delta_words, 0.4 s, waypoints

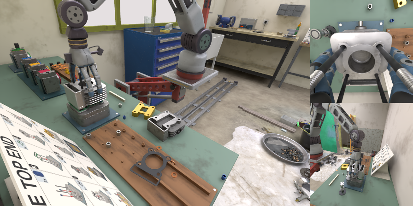R -255 296 576, 1 100 1, 75 0 -66, 116, tips 19 -66 148, 18 66 148, -18 66 148, -18 -65 148. Camera 445, 4 53 85, 100 -7 0

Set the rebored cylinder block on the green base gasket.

R up 3 tipaway 0 open 4t500496500i500503500m500503500r500496500
